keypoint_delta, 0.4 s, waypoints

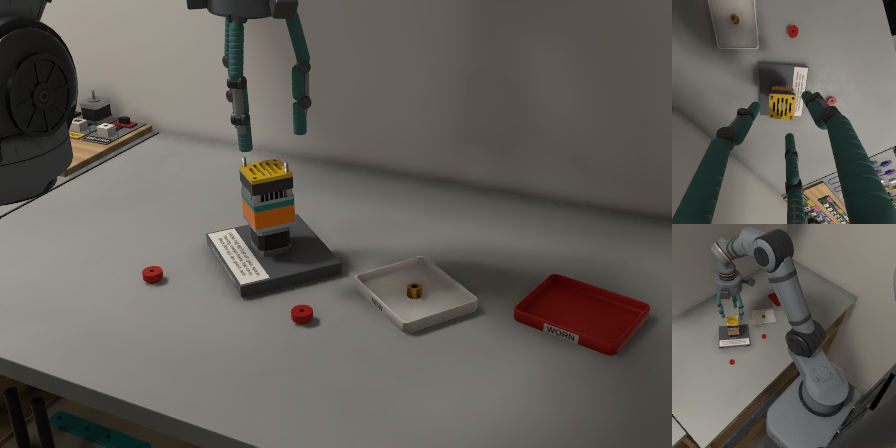R -98 352 941, 0 100 -2, -35 -1 -94, 74. Base. Camera 535, -1 46 89, 100 3 0

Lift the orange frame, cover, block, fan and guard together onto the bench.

R498520503502499501498501503 B500500500
